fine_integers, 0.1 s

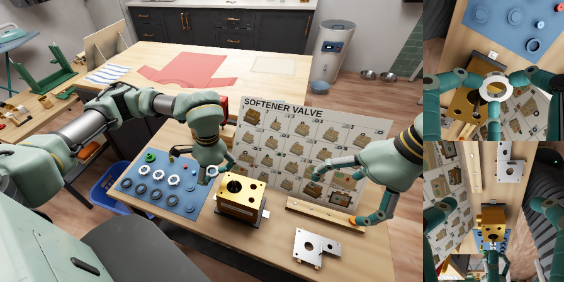R 515 -176 243, -8 26 -96, -97 20 14, 110, tips 0 -63 147, 55 31 147, -55 31 147. L 420 129 147, 0 0 -100, 25 97 0, 37, tips 0 30 133, 22 -11 132, -22 -12 132. Base. Camera 178 -125 651, 49 49 -72, 64 -76 -8
51520,-17626,24285,-18839,23537,3976,10978,0,-6266,14673,5465,3137,14657,-5463,3136,14658,41989,12890,14671,3931,31139,27,3673,0,2996,13344,2161,-1117,13170,-2190,-1167,13182,0,0,0

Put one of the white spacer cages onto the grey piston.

51526,-17606,24285,-18842,23538,3975,10968,0,-6265,14671,5477,3134,14649,-5476,3133,14649,43194,8970,16746,3660,31182,25,2206,0,2670,13219,1596,-957,12880,-1690,-767,12884,-9,2,-1
